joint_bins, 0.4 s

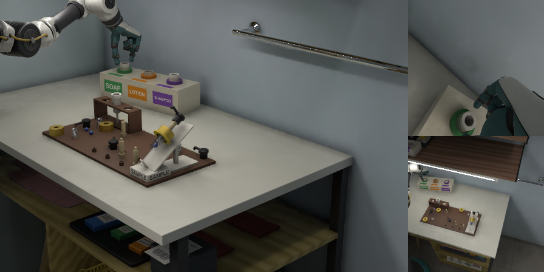R joints 67 6 43 -5 -71 12, 729 -324 927, -2 0 -100, 96 -28 -2, 30, tips 15 15 124, 15 75 126, 7 45 64, -10 42 58, -22 41 52. Torso joints 298. Base. Camera -1131 -1425 1469, 86 38 -35, 40 -91 0

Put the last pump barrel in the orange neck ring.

94 150 209 171 82 93 88 128 130 128 128 127 128 127 127 133 128 127 131 128 127 131 128 128 128 128
